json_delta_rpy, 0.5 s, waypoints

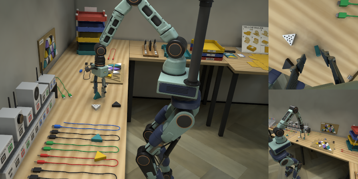R 468 52 51, 0 0 -100, 85 -53 0, 64. Base. Camera -25 1461 788, 17 -89 -43, -97 -22 7

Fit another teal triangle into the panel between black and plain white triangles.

{"arm": {"position": {"x": -15.3, "y": 8.3, "z": -0.6}}}
